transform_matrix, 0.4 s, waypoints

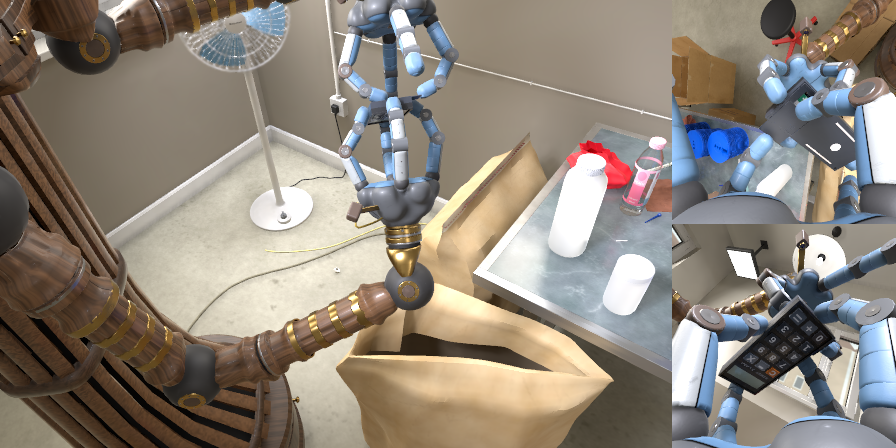R 623 -23 498, 0 61 79, 100 0 0, 55, tips 0 -39 177, 58 1 178, 0 36 179, -96 1 180. L 642 -37 529, 2 -63 -78, -100 -1 -1, 44, tips 0 31 164, 146 0 158, 0 -33 164, -142 0 161. Camera 534 -713 933, -2 72 -69, 99 -7 -11
right matrix: 0.000 1.000 0.002 0.623 -0.791 -0.001 0.612 -0.023 0.612 -0.002 0.791 0.498; gripper: 0.055; thumb: 0.000 -0.039 0.177; index: 0.058 0.001 0.178; middle: 0.000 0.036 0.179; ring: -0.096 0.001 0.180
left matrix: 0.005 -1.000 0.016 0.642 -0.780 -0.013 -0.625 -0.037 0.626 -0.009 -0.780 0.529; gripper: 0.044; thumb: 0.000 0.031 0.164; index: 0.146 0.000 0.158; middle: 0.000 -0.033 0.164; ring: -0.142 0.000 0.161

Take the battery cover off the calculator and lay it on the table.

right matrix: -0.003 1.000 -0.001 0.621 -0.788 -0.002 0.616 -0.021 0.616 0.002 0.788 0.501; gripper: 0.040; thumb: 0.000 -0.012 0.164; index: 0.012 0.002 0.160; middle: 0.001 -0.009 0.150; ring: -0.042 0.002 0.178
left matrix: 0.009 -1.000 0.011 0.643 -0.782 -0.013 -0.624 -0.038 0.624 -0.003 -0.782 0.528; gripper: 0.030; thumb: 0.000 0.030 0.161; index: 0.134 0.000 0.167; middle: 0.000 -0.028 0.160; ring: -0.139 0.000 0.164
